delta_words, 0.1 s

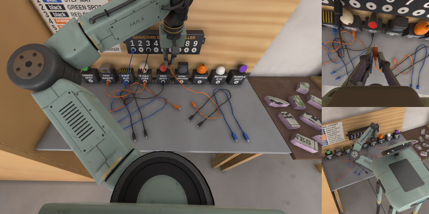R 36 309 484, -2 96 27, 100 -1 10, 13. Base. Head 1 53. Camera 539, 0 80 60, 100 0 0

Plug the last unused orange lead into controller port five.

R left 23 up 7 away 39 cw 6 tipleft 1 close 13 B500500500
